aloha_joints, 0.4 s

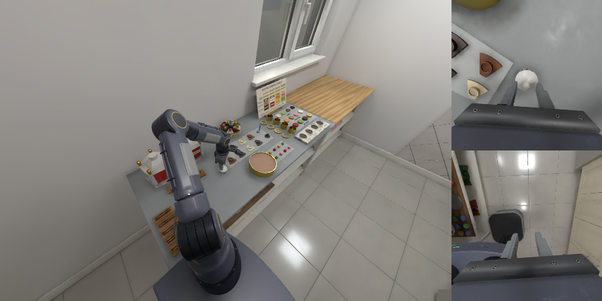R joints -27 -10 -30 118 -27 72 6, 301 -309 314, 0 0 -100, 0 -100 0, 35. L joints 64 44 34 91 -54 50 -67, 404 499 66, 0 0 -100, -89 -45 0, 40. Torso joints 561. Base. Head 47 46. Camera 26 60 796, 47 51 -72, 74 -68 0
[1.109, 0.764, 0.601, 1.593, -0.944, 0.871, -1.164, 0.36, -0.465, -0.180, -0.517, 2.067, -0.464, 1.250, 0.107, 0.32, 0.561, 0.000, 0.000, 0.000, 0.826, 0.803]

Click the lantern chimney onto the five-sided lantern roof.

[1.101, 0.781, 0.587, 1.588, -0.953, 0.858, -1.148, 0.36, -0.465, -0.180, -0.517, 2.067, -0.464, 1.250, 0.107, 0.32, 0.561, 0.000, 0.000, 0.000, 0.824, 0.803]
